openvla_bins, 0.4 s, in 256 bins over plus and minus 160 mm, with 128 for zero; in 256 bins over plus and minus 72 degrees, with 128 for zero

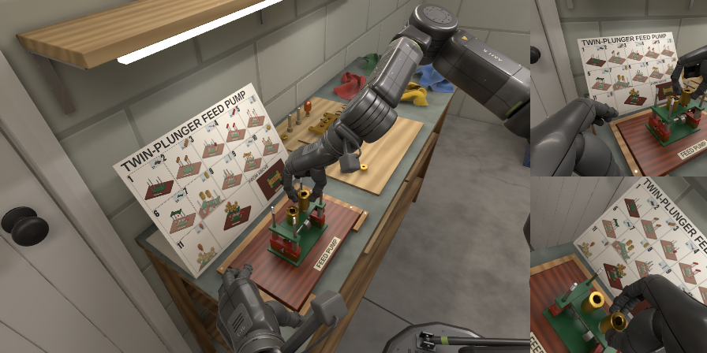R 83 41 655, 7 75 65, -96 -13 26, 19, tips 15 29 124, 24 63 126, 6 63 126, -10 43 56, -22 41 51. L 10 187 483, 36 22 91, 74 52 -42, 96, tips 15 12 123, 21 -106 124, 4 -106 125, -13 -107 122, -28 -104 102. Base. Camera 610, -8 -75 -65

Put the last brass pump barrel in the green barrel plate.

129 134 133 128 128 128 13 127 128 128 128 128 128 128 128 128 128 128 128 128 128 128 128 128 128 128 128 128 255 128 128 128 128 128 128 128 128 128 128 128 128 128 128 128 128 128 128
